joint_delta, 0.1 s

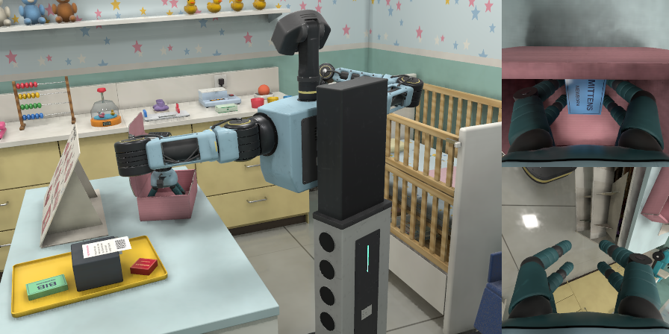R joints 80 95 -68 121 -62 78 136, 395 -301 994, 18 47 -86, 29 81 50, 37, tips 19 -27 131, 19 27 131, -19 27 131, -19 -27 131. L joints 87 71 -98 116 -95 81 97, 418 289 838, 0 0 -100, 62 78 0, 49, tips 19 33 131, 19 -32 131, -19 -33 131, -19 32 131. Torso joints 630. Base. Camera -950 1014 1481, 74 -59 -32, -63 -77 -5

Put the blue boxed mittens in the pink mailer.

R500500500500500501500499t500500500i500500500m500500500r500500501 L500500500500500500500502t500502500i500498500m500498500r500502500 B500500500
